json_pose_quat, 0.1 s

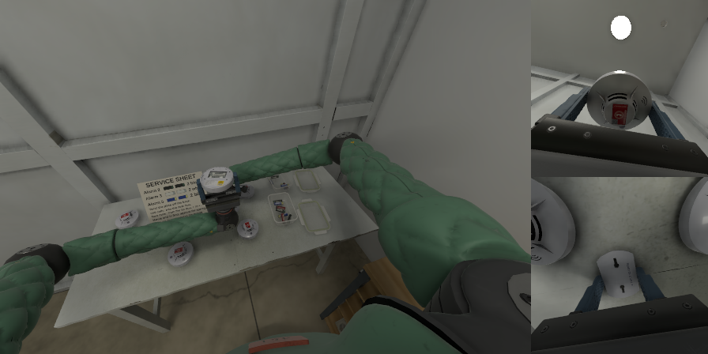R 745 -19 17, 0 0 -100, -100 -1 0, 57. L 569 -1 378, 0 0 100, 0 -100 0, 99. Base. Head -17 42. Camera 145 -24 758, 70 -22 -68, -29 -96 0
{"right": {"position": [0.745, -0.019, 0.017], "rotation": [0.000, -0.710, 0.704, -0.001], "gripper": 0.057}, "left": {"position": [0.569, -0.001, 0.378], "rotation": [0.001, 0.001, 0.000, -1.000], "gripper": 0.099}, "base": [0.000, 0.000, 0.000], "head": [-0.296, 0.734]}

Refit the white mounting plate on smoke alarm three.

{"right": {"position": [0.745, -0.019, 0.035], "gripper": 0.047}, "left": {"gripper": 0.089}, "head": [-0.294, 0.733]}
